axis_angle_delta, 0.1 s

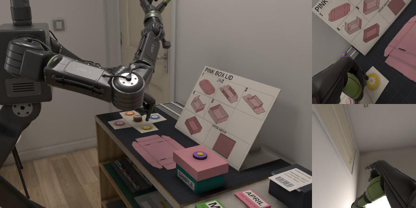R 530 23 1376, 62 31 72, -49 87 5, 72, tips 15 -12 123, 16 105 124, 6 43 75, -10 41 67, -21 39 60. L 471 58 857, 0 0 -100, -99 11 0, 0, tips 21 -44 81, 18 -48 125, 6 -43 74, -10 -40 66, -22 -39 60. Base. Camera 168 -1205 1362, 25 91 -32, 96 -26 0

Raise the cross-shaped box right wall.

right position: 4.7 -2.0 -6.3; rotation: 0.11 0.99 0.04 22.8; gripper: 7.1; thumb: 0.0 0.0 0.0; index: 0.1 0.0 0.0; middle: 0.0 0.0 0.0; ring: 0.0 0.0 0.0; little: 0.0 0.0 0.0
left position: 0.0 0.0 0.0; thumb: 0.0 0.0 0.0; index: -0.1 0.0 0.0; middle: 0.0 0.0 0.1; ring: 0.0 0.0 0.0; little: 0.0 0.0 0.0
base: 0.0 0.0 0.0
